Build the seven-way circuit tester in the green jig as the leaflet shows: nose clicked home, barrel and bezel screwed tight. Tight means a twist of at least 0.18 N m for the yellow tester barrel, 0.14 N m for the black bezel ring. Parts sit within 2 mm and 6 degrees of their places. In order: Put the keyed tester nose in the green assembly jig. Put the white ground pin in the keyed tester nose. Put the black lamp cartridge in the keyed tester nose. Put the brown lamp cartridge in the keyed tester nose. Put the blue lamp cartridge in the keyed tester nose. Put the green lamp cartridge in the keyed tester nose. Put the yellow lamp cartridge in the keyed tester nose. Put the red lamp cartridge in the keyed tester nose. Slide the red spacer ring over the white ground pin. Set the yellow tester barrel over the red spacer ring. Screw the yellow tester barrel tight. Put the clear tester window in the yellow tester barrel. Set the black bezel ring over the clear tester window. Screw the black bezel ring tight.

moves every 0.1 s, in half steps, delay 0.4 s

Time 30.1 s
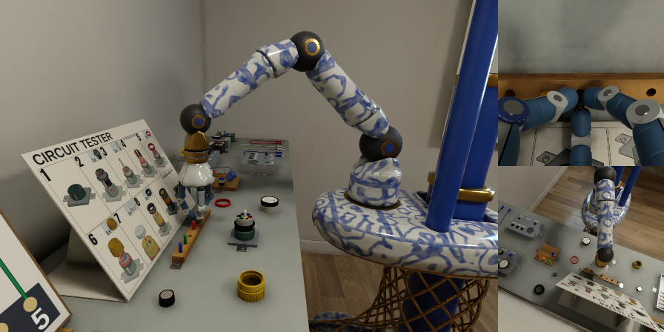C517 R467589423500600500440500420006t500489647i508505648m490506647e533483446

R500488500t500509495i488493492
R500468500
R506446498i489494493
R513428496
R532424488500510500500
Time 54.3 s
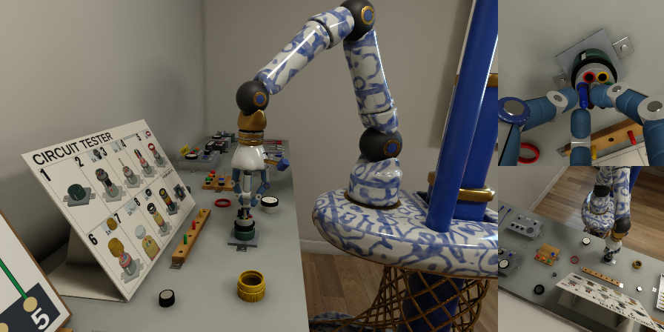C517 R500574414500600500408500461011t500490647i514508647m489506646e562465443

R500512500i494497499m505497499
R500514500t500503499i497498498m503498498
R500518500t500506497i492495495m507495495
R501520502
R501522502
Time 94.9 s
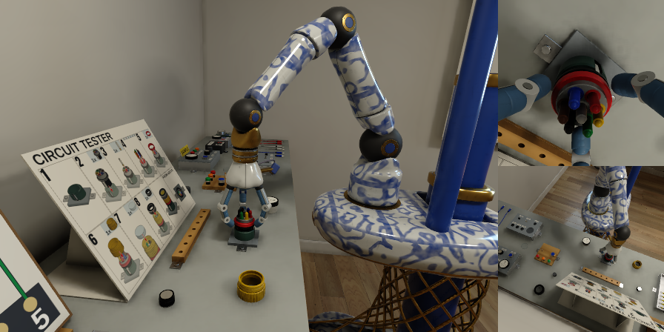C517 R498584411500600500506500400059t500462646i532519646m468518646e551470445

hold
R501488502
R501470502
R501452498499500502500
R503438495499498502500
R506444477497484509500
R509466452493466519500i501500499m499501500
R512484428492448523500t500496500i504502499m496503500
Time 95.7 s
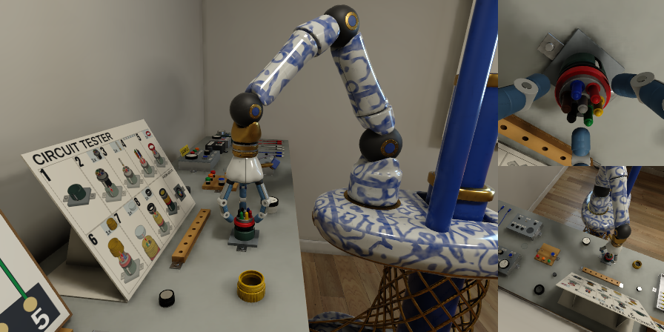C517 R498578411499600500506500400059t500462646i532519647m468518646e555468446

R513492409493434525500
R514498398498430521500i503502500
R513504396505430511500
R509516397512434499500
R506532402519442486500
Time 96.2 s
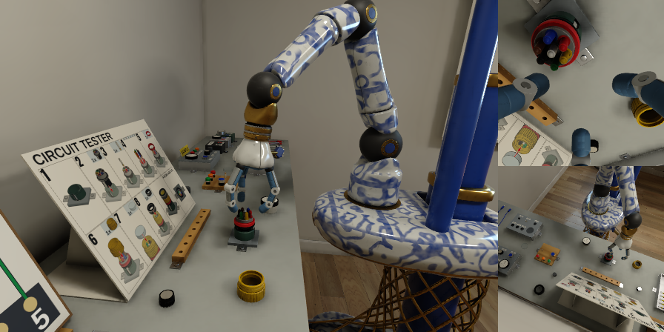C517 R500569395484598491543498410064t500460646i535520646m465520646e564464444

R507546419520454482500
R506554442516468483500
R502550466509482489500
R500542485503492495500
R499526498
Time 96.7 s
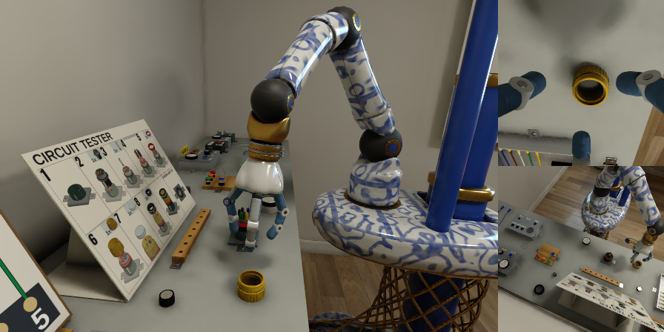C517 R503576368494600496586503448067t500459646i536521646m464521646e546475432

hold
hold
R500498500
hold
R500500500
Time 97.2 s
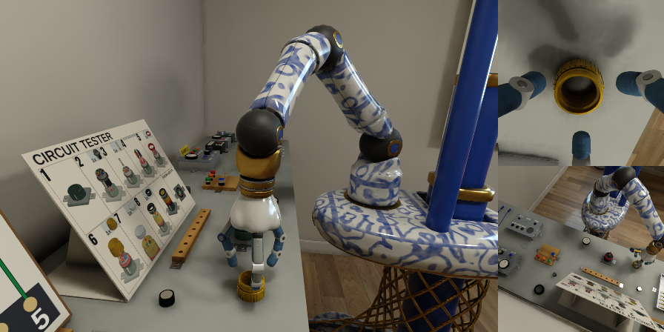C517 R503585364500600500590500456067t500459646i536521646m464521646e539483426

R499504498
R497508497
R497510497
R498510499
R500510500
R500512500
R500512500
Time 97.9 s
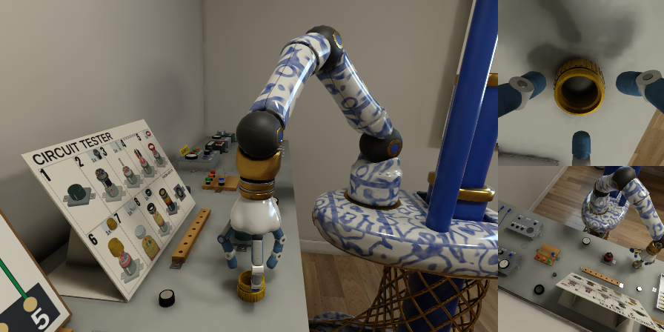C517 R503586363500600500590500456067t500459646i536521646m464521646e538484426

R500510500
R500510500
R500510500
R500510500
R500510500
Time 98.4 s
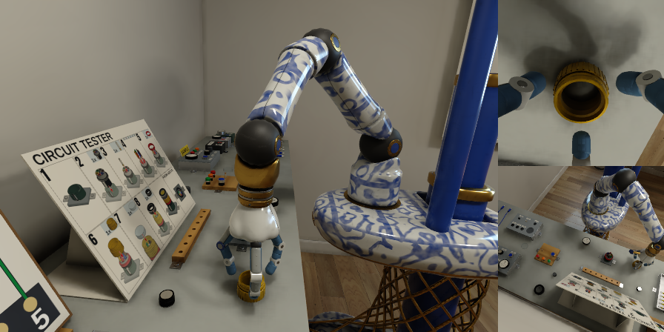C517 R503589363500600500590500456067t500459646i536521646m464521646e537485425

R500510500
R500510500
R500510500
R500508500
hold
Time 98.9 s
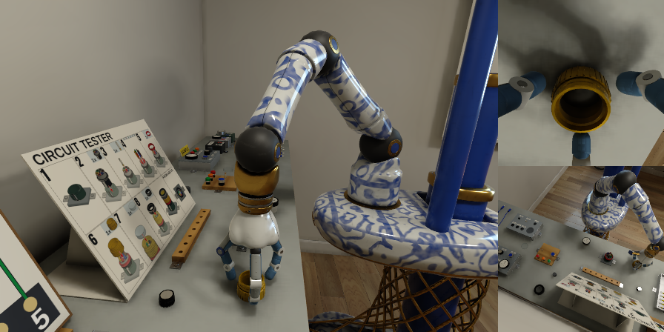C517 R503592363500600500590500456067t500459646i536521646m464521646e536487424

hold
Rt500501500i499499500m501499500
Rt500504500i496498500m504497500
hold
Rt500504500i496498500
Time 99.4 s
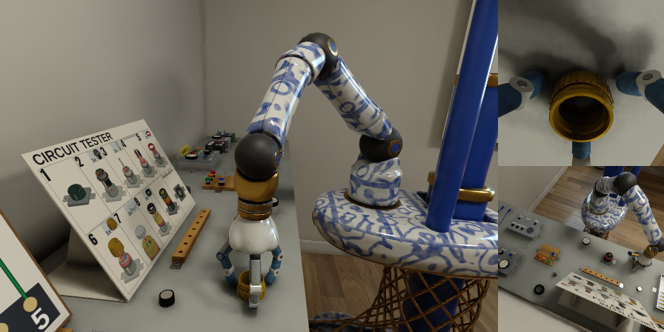C517 R503594363500600500590500456066t500459646i535521646m465521646e536487424

Rt500504500i496498500m504498500
Rt500504500i496497500
Rt500504500m504498500
Rt500504500i496498500m504498500
Rt500504500i496498500
Rt500499500i501500500m503498500
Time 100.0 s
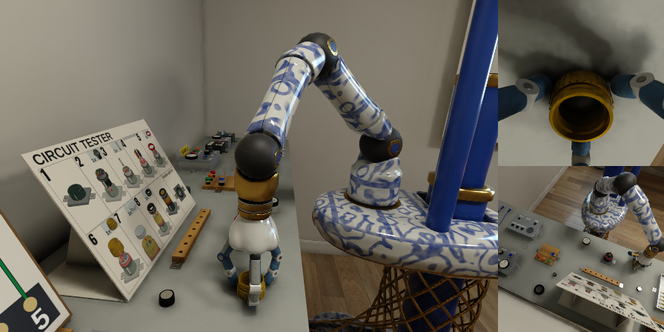C517 R503594363500600500590500456053t500466646i529517646m470517646e536487424

Rt500506499i492495498m508495498
Rt500515495i481488492m519489492
R501498502t500524490i471483485m527484486
R501484502t500524490i471484484m527484485
R501464502
R499440511500498500500
R499424523500494500500
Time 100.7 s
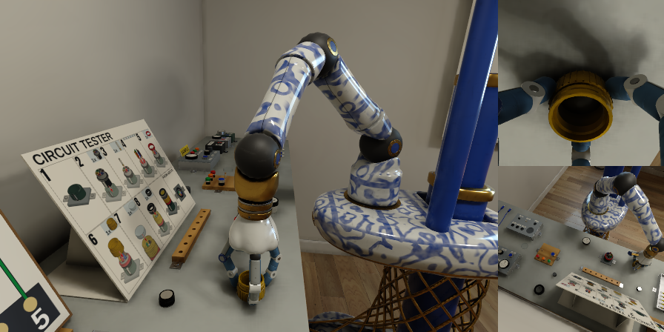C517 R503594363500600500590500456045t500469646i527515646m474515646e536487424

R496426551502486499500i473483485
R494440579502476499500
R491456597502464499500
R491468603502456499500
R492478607502456499500
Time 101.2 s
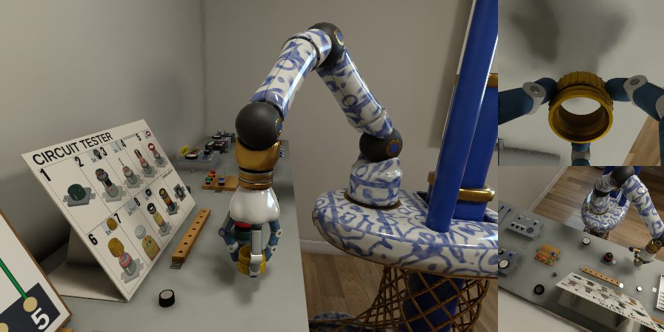C517 R502578369499600500592501461045t500469646i526516646m474515646e542479431

R490488607502464499500
R492496598502474499500
R492502586502484499500
R495512560501492498500
R496520530
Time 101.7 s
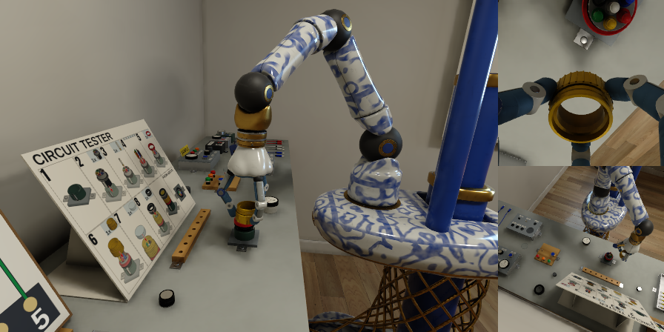C517 R500570397499600500600501497045t500469646i526515646m474515646e551470450

R499516511502498499500
hold
R500500500
hold
hold
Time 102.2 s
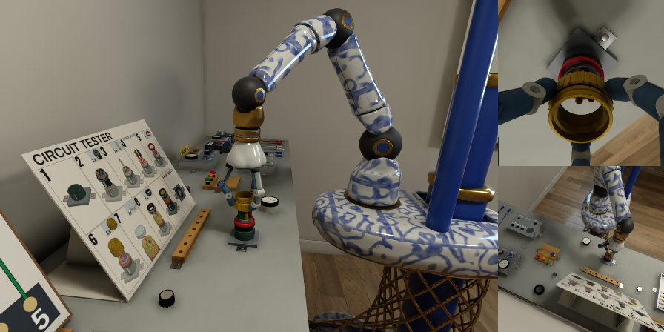C517 R499573411500600500600500505045t500469646i526515646m474515646e553468455

R501502498
R501506498
R501510498
R499510498
R500510500
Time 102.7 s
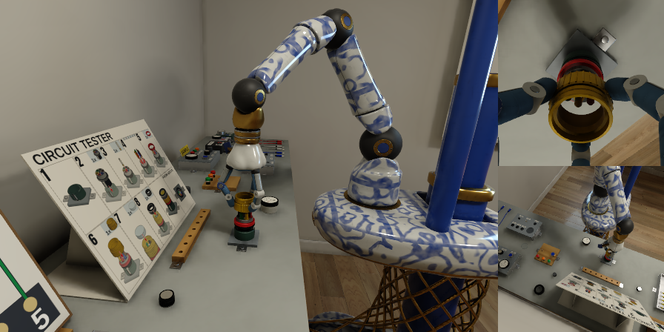C517 R499573411500600500600500505045t500469646i526515646m474515646e553469455

R500510500
R500512500
R500512500
R500510500
R500510500
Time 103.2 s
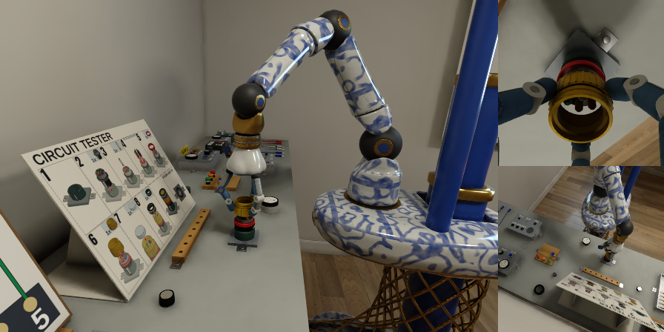C517 R499576410500600500600500505045t500469646i526515646m474515646e551470455

R500510500
R500510500
R500500500
hold
hold
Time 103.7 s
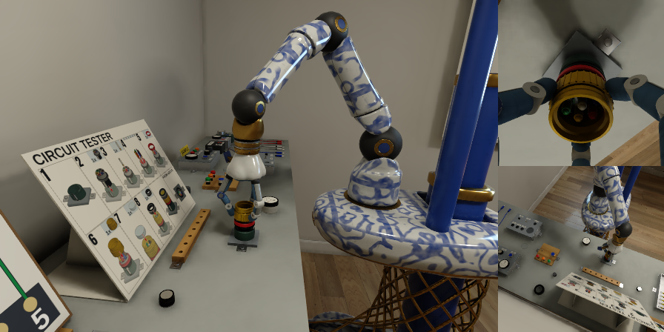C517 R499580411500600500600500505045t500470646i527516646m474515645e550471455

hold
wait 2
R499500498498548501500
R499502498498596501500
R499502498500612500500
R499502498500614500500
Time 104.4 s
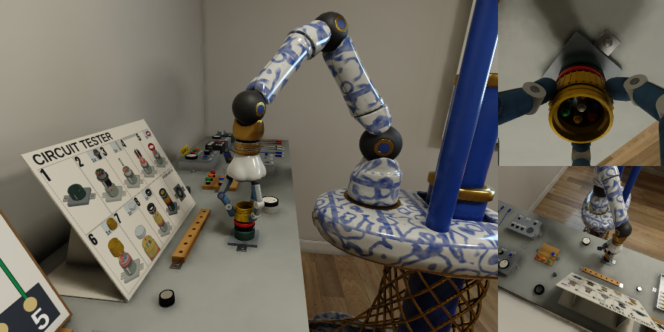C517 R499579411500600500600500505045t500469646i527515646m474515645e550470455

R499502498498614501500
R499502498498612499500
R499502498498612499500
R499502498498614501500
R499502498498614501500
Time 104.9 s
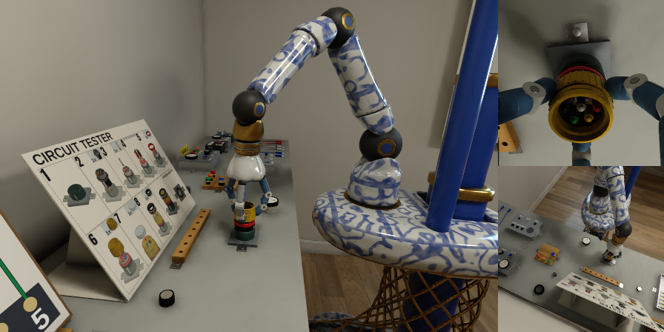C517 R499580411499600500548500412045t500469646i527515646m475515645e553469449

R499502498498614499500
R499502498498614499500
R499502498498614501500
R501502498498612501500
R501502498498612501500
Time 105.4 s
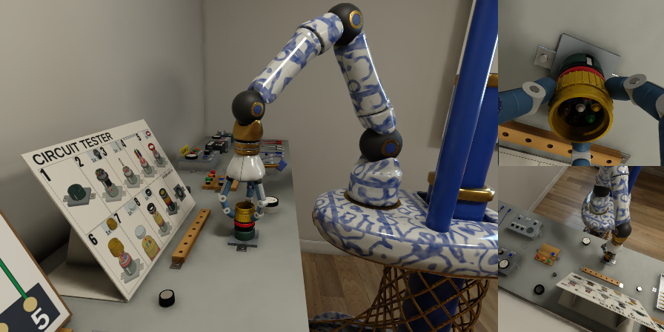C517 R499580411500600500454500411045t500469646i527515646m474515645e555468443

R501502498498614501500
R501502498498614501500
R501502498498614501500
R501502496498614501500
R501502496498612501500
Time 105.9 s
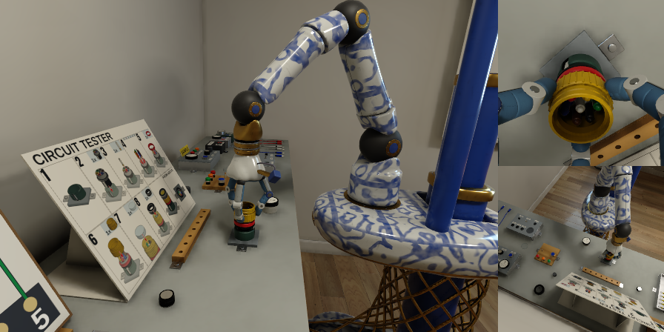C517 R499580411500600500400500499045t500469646i526515646m474515645e558467439

R499502498498612501500
R501502498498614501500
R501502496500614500500
R501502496500612500500
R501502496498614501500
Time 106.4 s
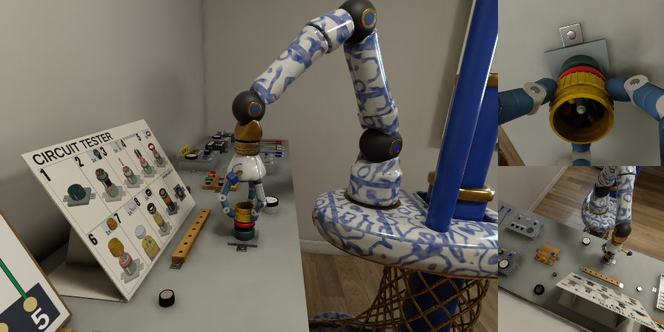C517 R499580411500600500452500588045t500470646i526516646m474515645e560467434

R501502498498614501500
R501502498499606498500t500516494i478486490m520487491
R501502498499570498500t500506498i492495498m507495498
R501502498500532500500t500499500i500501500m499500500
R501502498500512500500t500499500i500501500m498500500
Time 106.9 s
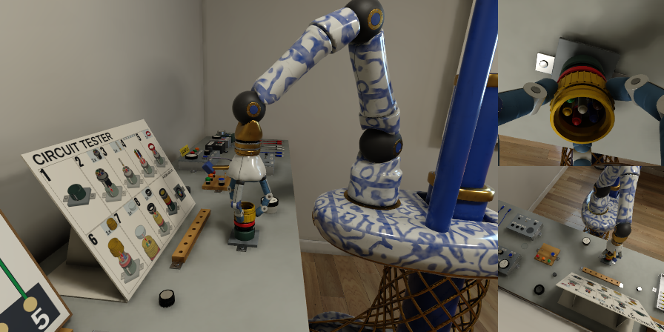C517 R499580411499600500555501583045t500470646i527516646m475516645e562467429

Rt500499500i500501500m498500500
Rt500498500i500501500m498501500
Rt500496500i501502500m497502500
hold
R500500500500482500500t500498500m498501500
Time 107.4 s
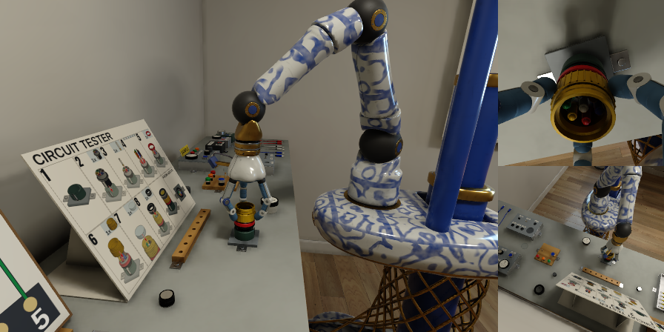C517 R499580411500600500580500559050t500468646i530517646m473517646e562468427

R500500500501438502500
R499498502501402502500
R499498502502390499500
R498498501502390499500i500499500
R500498500500388500500t500499500m498500500
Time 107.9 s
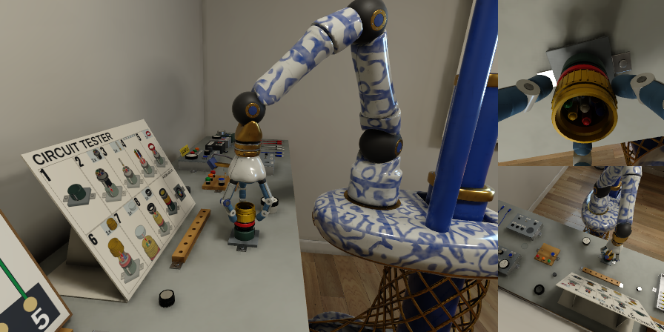C517 R499580410499600500558501582056t500465646i532520646m470519646e562468428

R501498502500388500500i501499500m498500501
R500500500501388502500t500498501i501500500
R500500500501388502500
R500500500502390499500m499500500
R500500500502390499500
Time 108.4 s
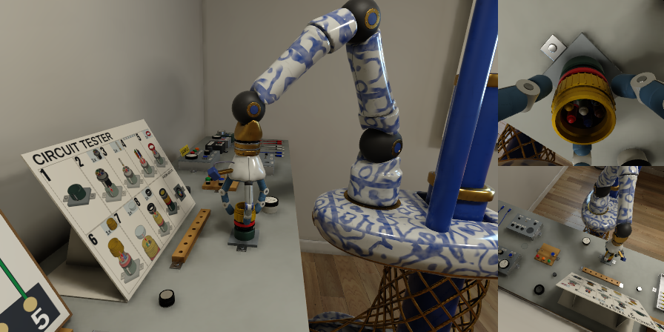C517 R499580411500600500466500594057t500464646i532519646m469519646e560467433

R498500501502388499500
R499500502500388500500
R500500500500390500500
R500500500502390499500
R500500500502388499500
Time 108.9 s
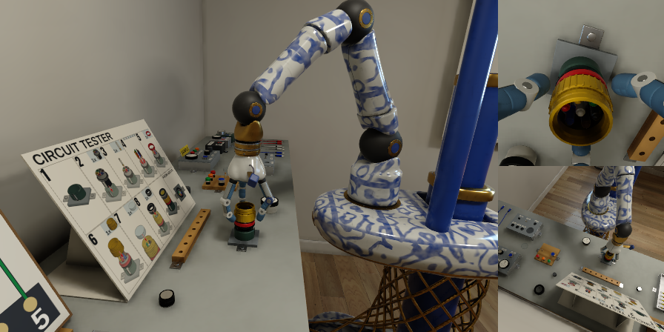C517 R499580411499600500400499504059t500462647i532519646m468519646e558467438

R500500500502388499500
R501498502502388499500
R500498500500388500500
R500500500500390500500
R500500500502390501500
